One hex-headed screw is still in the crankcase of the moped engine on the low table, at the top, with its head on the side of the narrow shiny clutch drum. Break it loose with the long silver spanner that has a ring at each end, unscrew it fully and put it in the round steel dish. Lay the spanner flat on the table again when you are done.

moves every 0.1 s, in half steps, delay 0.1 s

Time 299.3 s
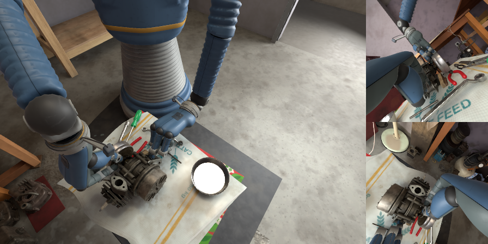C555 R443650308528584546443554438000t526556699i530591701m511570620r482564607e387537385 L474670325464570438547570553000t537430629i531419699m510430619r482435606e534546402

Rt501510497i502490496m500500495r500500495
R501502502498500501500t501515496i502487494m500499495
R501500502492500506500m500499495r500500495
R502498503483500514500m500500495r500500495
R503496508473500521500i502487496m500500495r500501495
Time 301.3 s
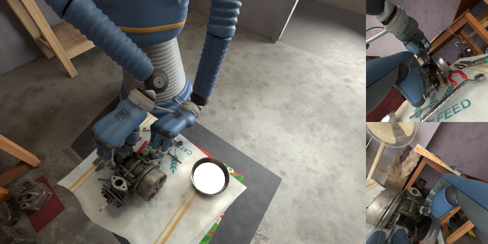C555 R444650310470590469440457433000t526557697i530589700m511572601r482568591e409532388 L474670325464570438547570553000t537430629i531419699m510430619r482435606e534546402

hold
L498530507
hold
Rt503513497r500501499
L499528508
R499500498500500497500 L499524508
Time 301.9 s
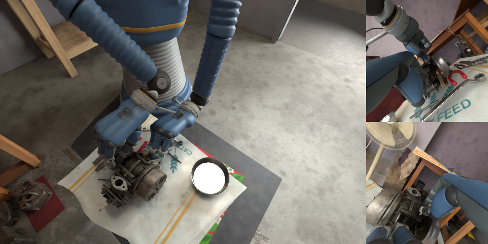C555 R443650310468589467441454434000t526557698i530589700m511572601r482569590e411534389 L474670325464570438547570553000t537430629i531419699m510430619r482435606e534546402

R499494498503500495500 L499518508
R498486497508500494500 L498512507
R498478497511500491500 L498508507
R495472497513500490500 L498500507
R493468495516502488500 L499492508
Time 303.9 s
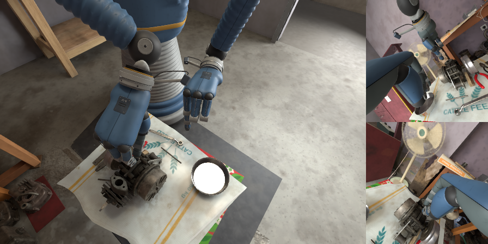C555 R467630306491599487465485408000t526557698i530589700m511572601r482569590e397510383 L511638344486580441525560576000t537430629i532423698m510430619r482435606e557505402

R608492502495458497500 L603424554513466500500
R608496502495458497500 L606426551513466500500
R608506499495460497500e541516511 L611430548513468500500
R610516500496462495500e547530511 L615434542512470499500
R611524499496462495500e554540514 L618436537512472499500
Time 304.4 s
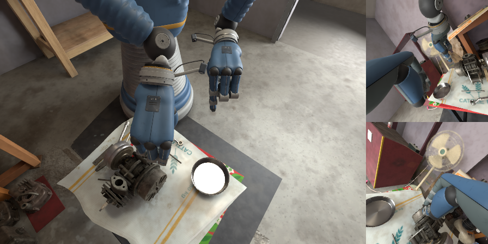C555 R490629306496599483493483402000t526557698i530589700m511572601r482569590e405510385 L533623355498585447505553585000t537430629i532423698m510430619r482435606e570486410

R612530501496464495500e558546518 L620438533510474500500
R614532499493464495500 L623438530510474500500
R614534499493464495500 L623438530510474500500
R610536500493464495500 L623438530510472500500
R604532500493466495500 L623438530509472498500
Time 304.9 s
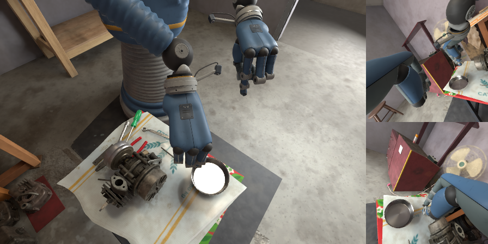C555 R514635306501598482519483403000t526557698i530589700m511572601r482569590e416519389 L559610362507588454489547588000t537430629i532423698m510430619r482435606e582467424

R588526499493472495500 L620440530510472497500
R566520499495480494500 L617440530510474497500
R540512499495488494500 L601448525509478498500
L579460519506482498500
L550476512
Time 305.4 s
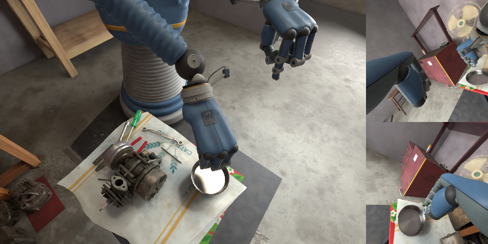C555 R529639306506598482534481408000t526557698i530589700m511572601r482569590e427528394 L583598369513591461474541587000t537430629i532423698m510430619r482435606e586449440

L527488505503492498500
hold
hold
Rt504513496
hold
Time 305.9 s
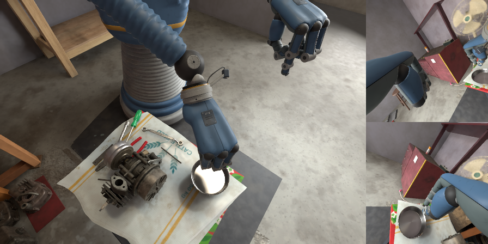C555 R530639306507598481534479408000t526557698i530589700m511572601r482569590e426528394 L588596370515592463471540587000t537430629i532423698m510430619r482435606e586445444

hold
hold
hold
R496502501 L498502497
hold
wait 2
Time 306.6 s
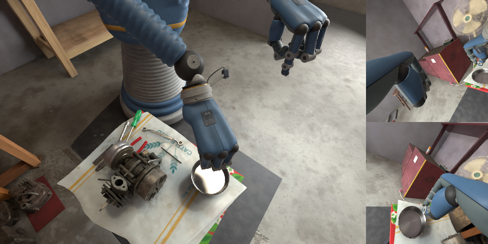C555 R530639306507598480534479408000t527557698i530589700m511572601r482569590e426528394 L588596370516592463471540587000t537430629i532423698m510430619r482435606e585445444

hold
R497506500 L497504500e516510510
R497516500e509522505 L497514500e517520509
R498530501e509536505 L497530500e515536509
R498548501e509552505 L497548500e514552504
R498562501e512564509 L499564498e514566499
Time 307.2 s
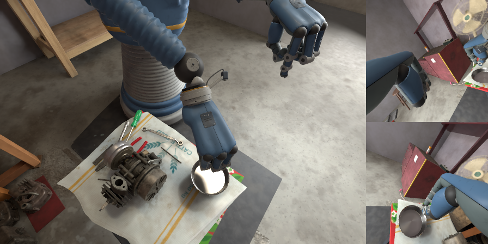C555 R529642306507598481534479408000t527557698i530589700m511572601r482569590e426530394 L588599370516592463471540587000t537430629i532423698m510430619r482435606e586447444

R498566501e512566509 L499566498e514570499
R500562500e512562509 L499560498e511566501
R499556498e509558505 L497556500e509560505
R497556500e509560505 L497556500e511560507
R497554500e508558504 L497556500e511560507
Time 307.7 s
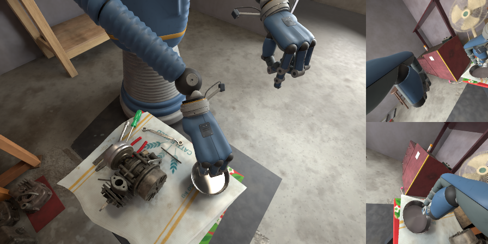C555 R530655306507598481534479408000t527557698i530589700m511572601r482569590e427543395 L588611370516592463471540587000t537430629i532423698m510430619r482435606e586459443

R497556500t501513496e509558505 L497556500e509560505
R497554500e509558505 L498554501e509558505
R497552500e509554505 L498552501e509554505
R498550501e508554504 L500550500e509554505
R498546501e508550504 L499546498e507550509
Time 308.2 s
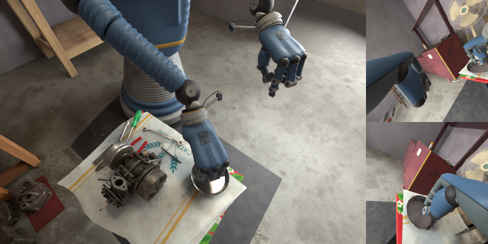C555 R529666306507598481534479408000t526557698i530589700m511572601r482569590e427554395 L588622370516592463471540587000t537430629i532423698m510430619r482435606e587470443

R498536501e506542501 L499536498e505540513
Le505524513
hold
hold
hold
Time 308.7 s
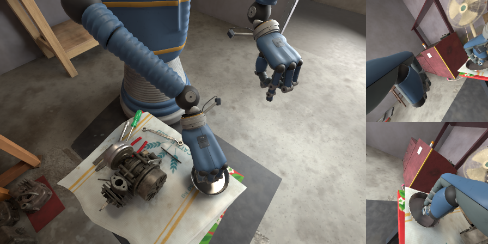C555 R529671306507598480534479408000t526557698i530589700m511572601r482569590e426560394 L588628370516592463471540587000t537430629i532423698m510430619r482435606e586477444

hold
R500506503
R500508503
R500512503
R501516502
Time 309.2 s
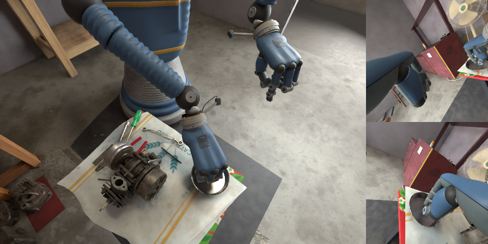C555 R530671306507598481534479408000t526557698i530589700m511572601r482569590e426561394 L588628370516592463471540587000t537430629i532423698m510430619r482435606e586477444

R501516502
R501516502
R498502501
Rt504512497
R497502500
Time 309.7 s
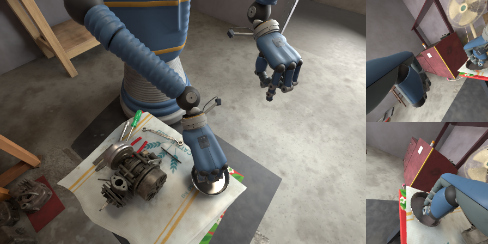C555 R530672307507598481534479408000t525558698i530589700m511572601r482569590e427562395 L588628370516592463471540587000t537430629i532423698m510430619r482435606e586477444

hold
hold
hold
hold
Rt502508498i501492498
Rt500502499i500498499
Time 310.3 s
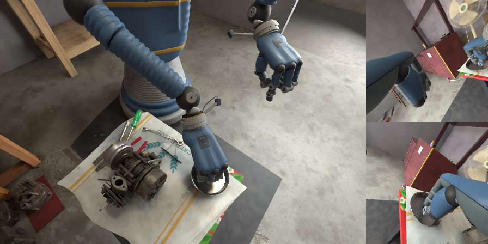C555 R530672306507598481534479408000t526557698i530589700m511572601r482569590e427561395 L588628370516592463471540587000t537430629i532423698m510430619r482435606e586477444

Rt500499500i500501500
Rt500498500i500502500
Rt500496500i500503500
Rt500494500i499506499m500500502r500499502
Rt500491500i498509499m500498508r500498508
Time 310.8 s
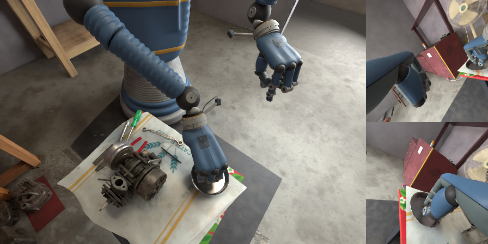C555 R530672306507598481534479408001t526555698i530592701m511572601r482569590e427561395 L588628370516592463471540587000t537430629i532423698m510430619r482435606e586477444

Rt500491501i499507500m500499506r500496510
Rt500492500m500499510r500497510
Rt500493501m499501507r500498508
R498502501i500499500m499502506
R498494501m500500504r500500503
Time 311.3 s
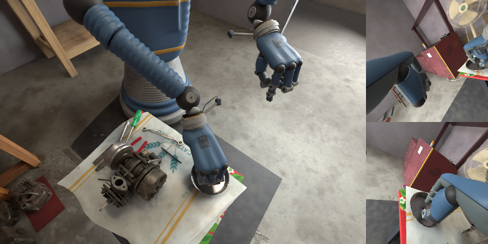C555 R530672306507598481534479408013t526547697i529601700m511570613r482565603e427561395 L588628370516592463471540587000t537430629i532423698m510430619r482435606e586477444

R498482501t500497501m500500503
R498464501t501499501m500500503r500500501
R497444500t500495500i499508500m500500503
R497428500t500488499i498516499m500499502
R495420504t500481499i498522499
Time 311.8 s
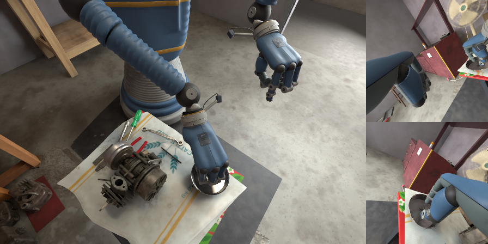C555 R530667306508598480534479408018t527542699i529602700m511571619r482564606e425557393 L588628370516592463471540587000t537430629i532423698m510430619r482435606e586477444

R487414510500500500500t500477500i498525500
R474408515497500500500t500475500i499525500e462418481 Le509502505
R460402526496500501500t500476500i500525500e444406480
R446398535494502499500t500477500i500524500
R438398541496502498500t501480499i501524498
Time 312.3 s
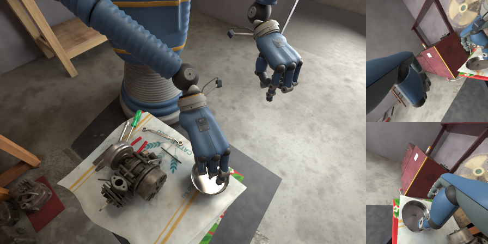C555 R527649308508597477534476409072t526507698i526642700m511570620r482564606e417541389 L588628370516592463471540587000t537430629i532423698m510430619r482435606e586477444

R429406546496502498500t501486499i501516498
R418422551497502500500t500490498
R408440557498502501500e417428494
R397458560498502501500e414438497
R389470562498502501500e410448499
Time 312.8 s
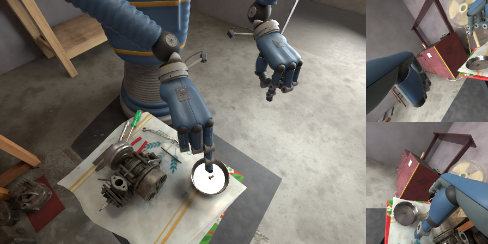C555 R512630318511595471531469410108t527484696i527665698m511570620r482564606e400521386 L588628370516592463471540587000t537430629i532423698m510430619r482435606e586477444

R384476563497502500500e411450504
R383478564498502501500e411454506
R384478566498502501500e413458510
R385478565498504501500e416460513
R391480562498504501500e423464515
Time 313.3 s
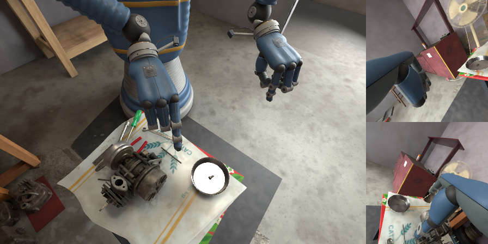C555 R490623330512593466530464411109t526483696i527665698m511570620r482564606e378512385 L588628370516592463471540587000t537430629i532423698m510430619r482435606e586477444

R402484554498502501500e434468516
R427488540500502503500e453472514
R450494527e473480511
R471498512
hold
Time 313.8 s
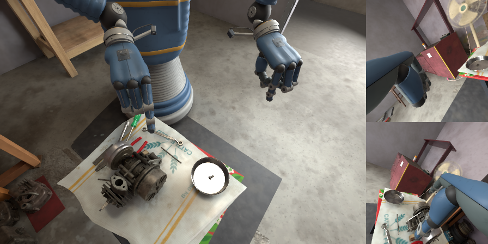C555 R472619341513592463528461412109t526483696i527665698m511570620r482564606e362508388 L588628370516592463471540587000t537430629i532423698m510430619r482435606e586477444

hold
R497504500501500502500
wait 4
R499504498
R500504497
hold
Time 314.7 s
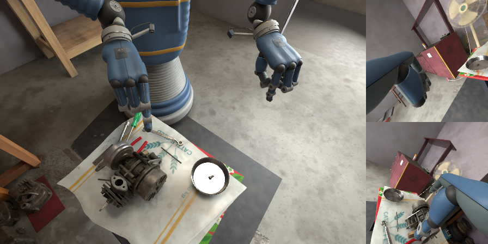C555 R470618341511593464528463412109t526483696i527665698m511570620r482564606e361507388 L588628370516592463471540587000t537430629i532423698m510430619r482435606e586477444

hold
hold
hold
hold
hold
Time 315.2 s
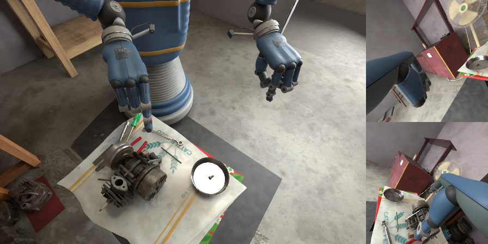C555 R470619341511593464528463412109t526483696i527665698m511570620r482564606e362507388 L588628370516592463471540587000t537430629i532423698m510430619r482435606e586477444

hold
hold
hold
hold
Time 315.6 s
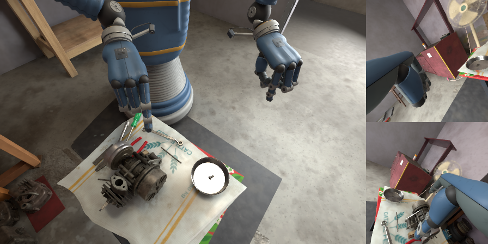C555 R470619341511593464528463412109t526483696i527665698m511570620r482564606e362507388 L588628370516592463471540587000t537430629i532423698m510430619r482435606e586477444

hold
hold
hold
hold
hold
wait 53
done
